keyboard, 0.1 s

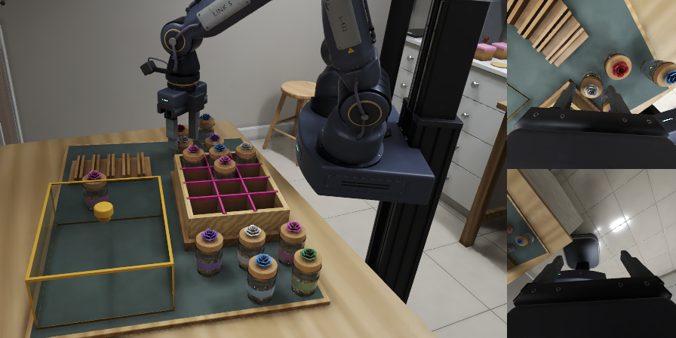R -67 261 1329, 0 100 0, 6 0 100, 110. L -124 441 915, 1 100 0, 52 0 86, 60. Base. Camera 1384, 3 48 87, 100 -7 0

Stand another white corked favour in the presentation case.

L> f3 x19
